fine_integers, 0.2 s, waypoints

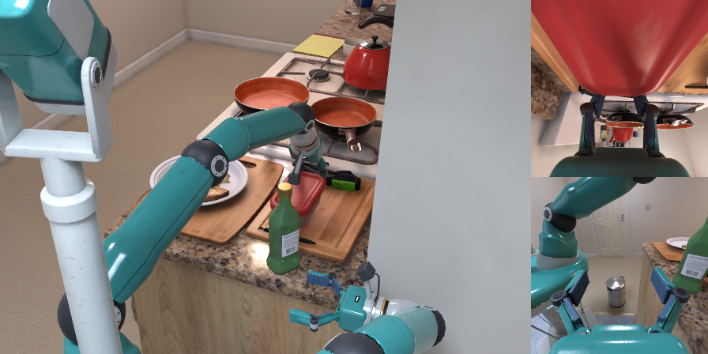R 429 176 119, -74 67 0, 67 74 1, 96. L 651 587 98, 34 34 -88, -70 71 0, 48. Camera 56 -599 938, 31 78 -54, 93 -37 0
42858,17622,11923,-5686,-14973,-5757,9598,65083,58730,9782,-10128,24660,2653,4806

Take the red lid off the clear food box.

42844,17610,11922,-5688,-14976,-5760,9600,64636,58283,11532,-10145,24677,2629,3837
